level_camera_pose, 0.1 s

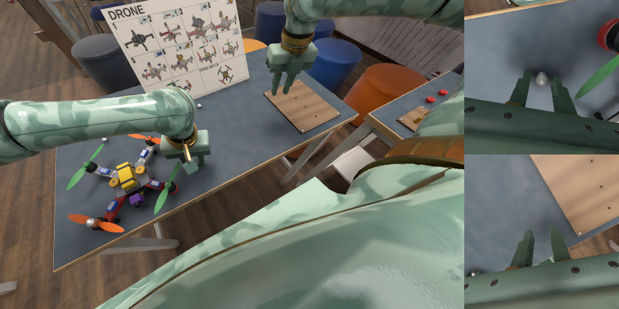R 147 313 408, 0 100 0, 99 0 13, 26. L -111 416 211, 0 100 0, -99 0 -12, 33. Base. Head -29 60. Camera 435, 0 87 50, 100 0 0
R537578352500600500599500513026 L472604303500600500401500488033 B500500500 E500500

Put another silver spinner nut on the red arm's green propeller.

L472605303500600500401500488033 E501500
